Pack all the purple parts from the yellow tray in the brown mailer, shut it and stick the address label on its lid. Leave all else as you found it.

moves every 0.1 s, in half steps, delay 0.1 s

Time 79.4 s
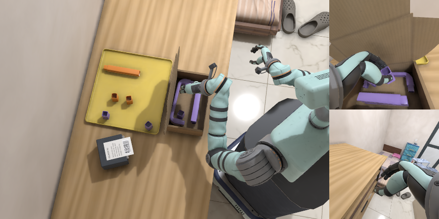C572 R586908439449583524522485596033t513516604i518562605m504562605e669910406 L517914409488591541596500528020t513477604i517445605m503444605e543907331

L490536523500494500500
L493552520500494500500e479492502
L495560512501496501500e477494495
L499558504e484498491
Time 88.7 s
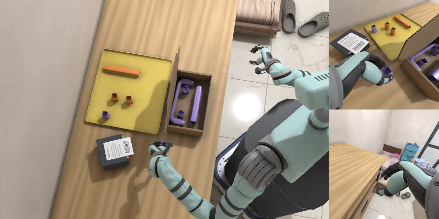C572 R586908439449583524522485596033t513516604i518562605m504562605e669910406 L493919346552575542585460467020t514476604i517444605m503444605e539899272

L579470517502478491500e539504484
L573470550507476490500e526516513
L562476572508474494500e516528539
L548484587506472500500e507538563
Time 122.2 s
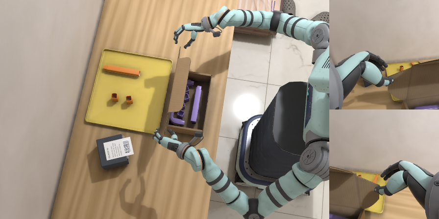C572 R510894448453566442413474541030t513518605i518560605m503561606e615906479 L491894356479566572597525505030t513482604i518439605m503439605e574900280

R497524473 L511520521499498501500
R499514483 L508512512499498501500
R501504493 L506504505
hold
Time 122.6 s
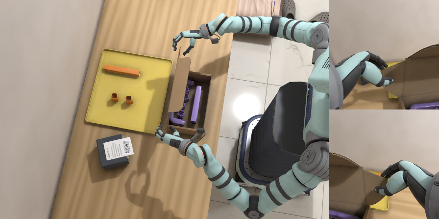C572 R509898443453566442413474541030t513518604i518561605m503560605e615910475 L493898360478566571596526506030t513482604i518439605m503439605e575904283

R501498499
hold
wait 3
R503494500
hold
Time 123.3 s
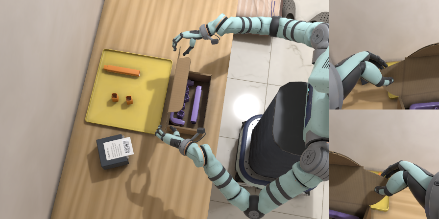C572 R509899443453566442413474541030t513518604i518561605m503561605e614910475 L493898360478566571596526506030t513482604i518439605m503439605e576904283

R501496499
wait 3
Rt500505500i500496500m500496500 Lt500496500i500504500m500505500
hold
Rt500505500i500496500m500496500 Lt500496500i500505500m500505500
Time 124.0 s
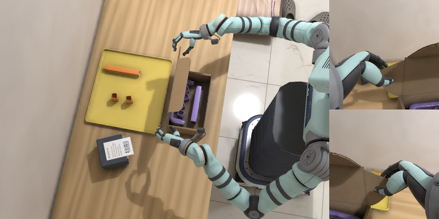C572 R509898443453566442413474541028t513519604i518560605m503560605e614910475 L493898360478566571596526506029t513482604i518440605m503441605e576904283

Rt500504500i500496500m500496500 Lt500496500i500504500m500505500
Rt500504500i500496500m500496500 Lt500496500i500504500m500505500
Rt500504500i500496500m500496500 Lt500496500i500505500m500505500
Rt500504500i500496500m500496500 Lt500496500i500505500m500505500
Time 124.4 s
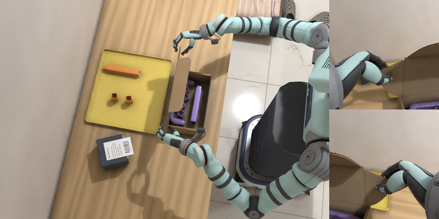C572 R509898443453566442413474541017t513525604i517554605m504554605e614910475 L493898360478566571596526506017t513476604i518446605m503447605e576904283

Rt500504500i500496500m500496500 Lt500496500i500505500m500506500
Rt500504500i500496500m500496500 Lt500496500i500505500m500506500
Rt500504500i500496500m500496500 Lt500496500i500505500m500506500
Rt500504500i500496500m500496500 Lt500496500i500505500
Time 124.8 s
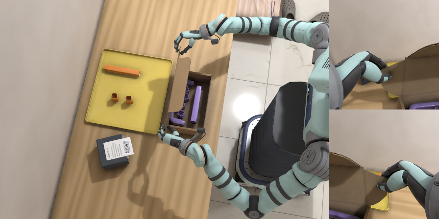C572 R509898443453566442413474541007t513530605i517550605m504549605e614910475 L493898360478566571596526506006t513472604i518452605m503454606e576904283

Rt500504500i500495500m500496500 Lt500496500i500505500m500500499
Rt499505500i500495500m500495500 Lt500498499i499502499m501503498
Rt500503499i500497500m500499500 Lt500492497i499505497m501505497
Rt501509496i500495497m500498498 Lt501487495i499510495m501507497
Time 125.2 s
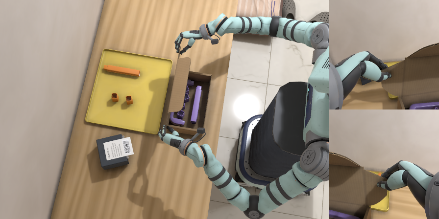C572 R509898443453566442413474541001t513532605i518546606m503546606e614910475 L493898360478566571596526506001t513469605i518455606m503456605e576904283

Rt502515493i499492495m500496497 Lt502484494i499509495
R504496498499506499500t502517493i499491495m500495497 L503496500500496500500m500506498
R508496497500512494500 L508496500498488496500
R514496494500520492500t501515494 L517496499498480490500m500507497
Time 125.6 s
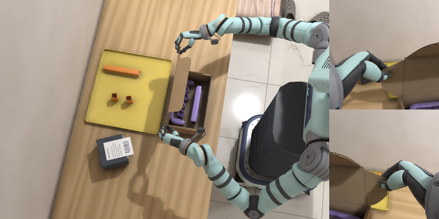C572 R509899443452566442413475543000t513534604i517545605m503546605e614910475 L493898360477566571596526507000t513468604i517457605m504457605e576905283

R517496491498526487500 L521496500496472486500
R518496489496530486500m501494497 L521496503498468485500
R519496488495532485500 L520496505498466485500
R516496485495532485500 L520496507501466484500
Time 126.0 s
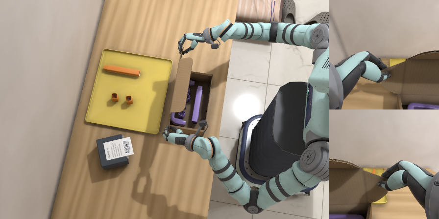C572 R512898442448570451421483558000t512535604i517545605m503547605e613913469 L496898360470570565595517526000t512468604i517457604m504456606e576909289

R515496484494532486500 L522496512502468483500
R515496481491532486500t504513495m500491496 L522496514503468481500m500510495
R514496478487530485500 L522498517507470480500
R512498475485526484500e470502443 L521498519510472480500
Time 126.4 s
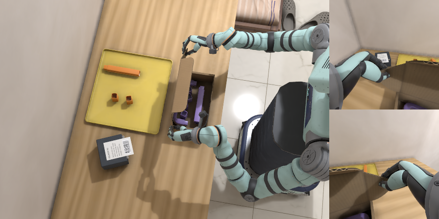C572 R515898440445573460437494577000t510536603i517545605m503548606e608916458 L500898360464574557587505549000t510467603i517457605m503455607e575913302

R509498475482524484500e472494456 L518498519512474478500
R507500477479524484500e474492463 L515500519514474478500e498500565
R506500478478524486500e477492466 L512502519517474478500e495496550
R506500478475524488500e480494466 L511500518520476481500e501498552
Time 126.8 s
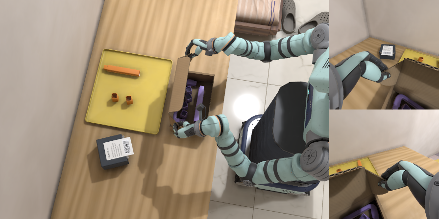C572 R518898436446574461454512588000t512535604i517545605m503546605e603916447 L504898363463574556574486566000t512468604i517457604m502457606e576914317

R503500479475524491500e484494467 L511500518522476482500t504484494i500506497m502507496e509500559
R503502479474524493500e488496462 L512502519522474485500
R505502477474524496500t504516494m501494497 L514502521521472489500
R509504475480524501500 L521508519518474498500
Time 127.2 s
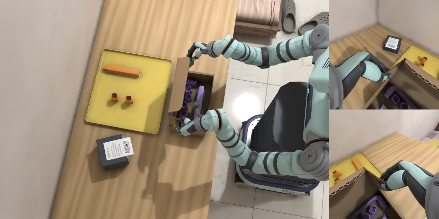C572 R518898432443570458473531591000t512533604i517544604m503546605e600915439 L506898367461570560557467575000t512470604i517458604m502456606e578915329

R514510472486526509500 L529514516515476511500i500505498e540526509
R523518475491522516500 L536522508512480519500e546536476
R532524480497512521500 L538530502508488524500
R533530484500504527500 L537538501504494528500
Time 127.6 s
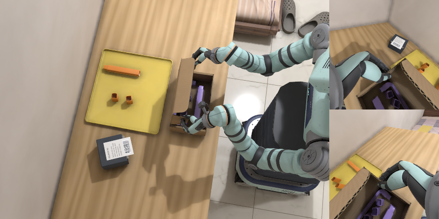C572 R522900429430562464488539591002t513532605i517545604m503548605e604919433 L512900369445560558544462581001t512470604i517458604m502454606e586920331

R532536486501498528500 L535544500502494531500
R529538489503494527500 L531546498500494533500i500504499m502511495
R528540490503492527500i499492497m501490495 L525548499497494533500
R526542492506490527500e576514553 L521546498496496531500e542516454
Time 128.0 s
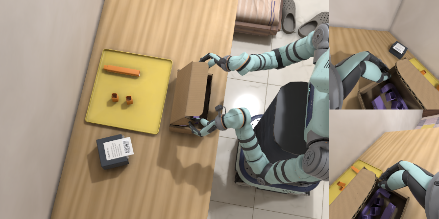C572 R529907427418547468483533593001t511533604i518545604m503549606e619926445 L519907367428544553547474585001t514469604i517457604m503455606e595926315

R525540496507488525500e576510542 L518540498494496530500t500484494i500507497m500511494e558520477
R521534498508488521500e561504537 L515532498494496527500e556516492
R514526499508490515500e544500526 L511524499495498520500e544512499
R510518498505492510500e529502513 L507516501498500511500e528508501
